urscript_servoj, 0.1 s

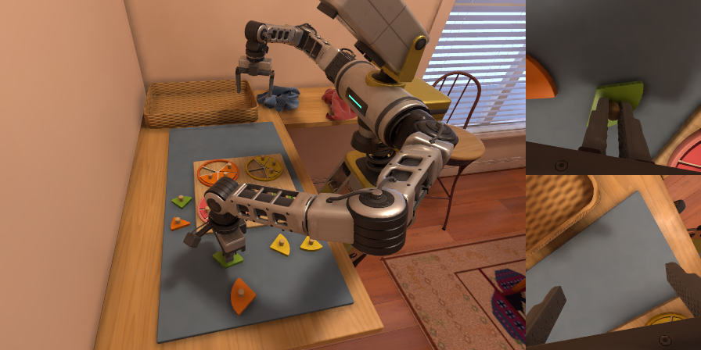R joints 124 86 -107 124 -79 103 -30, 318 -360 1026, 0 0 -100, -93 37 0, 110. L joints 95 41 -110 86 -85 74 -122, 502 232 876, 0 0 -100, 27 -96 0, 11. Torso joints 397. Base. Camera 531 640 1497, -19 -73 -66, -97 22 4
servoj([2.1558, 1.5033, -1.8618, 2.1573, -1.3762, 1.7916, -0.5203]) # right
rq_move(0) # right
servoj([1.6605, 0.7230, -1.9233, 1.4948, -1.4804, 1.2845, -2.1214]) # left
rq_move(229) # left
set_torso([0.397])
set_base([0.000, 0.000, 0.0000])

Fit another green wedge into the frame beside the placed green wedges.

servoj([2.1561, 1.5046, -1.8615, 2.1582, -1.3763, 1.7919, -0.5205]) # right
servoj([1.6802, 0.7289, -1.9145, 1.5042, -1.4706, 1.3069, -2.1204]) # left
rq_move(254) # left
set_base([0.000, 0.000, -0.0001])
